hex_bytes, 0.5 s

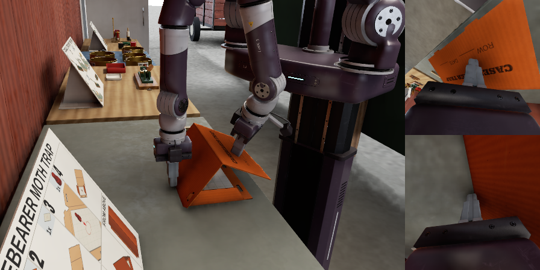R -64 478 831, 1 100 1, 97 -1 26, 0. L 110 390 856, -22 91 35, -53 19 -83, 0. Base. Camera 498, 1 38 93, 100 -4 0

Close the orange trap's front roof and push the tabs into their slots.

800800800800800800FFF7DC8DB939800800800FF1800800800
